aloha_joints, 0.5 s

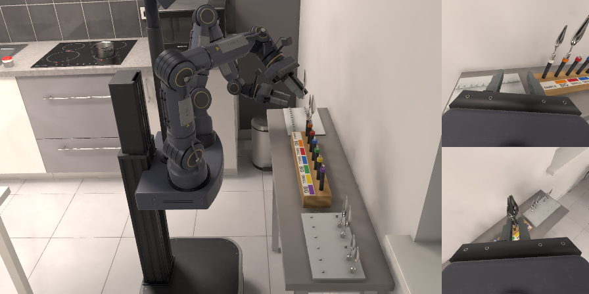R joints -48 5 -7 96 -63 82 80, 452 -193 363, 61 -46 -65, -59 -80 0, 13. L joints 33 10 13 146 -35 -52 171, 444 224 143, 95 -24 -22, -25 -97 0, 50. Torso joints 519. Base. Camera 288 -1411 916, -7 85 -52, 100 5 -5
[0.571, 0.178, 0.230, 2.556, -0.610, -0.910, 2.992, 0.46, -0.830, 0.086, -0.130, 1.669, -1.108, 1.437, 1.393, 0.11, 0.519, 0.000, 0.000, 0.000]

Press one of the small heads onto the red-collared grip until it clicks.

[0.571, 0.176, 0.231, 2.555, -0.612, -0.908, 2.994, 0.46, -0.498, 0.300, 0.348, 1.700, -1.218, 1.416, 1.613, 0.00, 0.518, 0.000, 0.000, 0.000]
